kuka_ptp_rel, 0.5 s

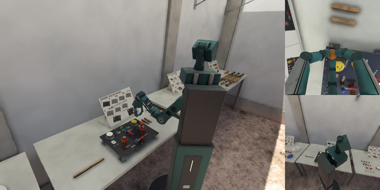R joints -59 28 103 -22 -96 -154, 357 379 118, 1 -1 -100, -91 -41 0, 16, tips 0 -16 152, 14 8 152, -15 9 151. Torso joints 677. Base. Camera -894 360 899, 91 -2 -42, 0 -100 4

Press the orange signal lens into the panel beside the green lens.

PTP_REL {A1 -11.78, A2 3.75, A3 -2.96, A4 4.08, A5 0.71, A6 -5.06}
GRIP(1.2)
SET_thumb({thumb_x 0.0, thumb_y -1.0, thumb_z 0.5})
SET_index({index_x 1.0, index_y 0.5, index_z 1.0})
SET_middle({middle_x -1.5, middle_y 0.5, middle_z 1.0})
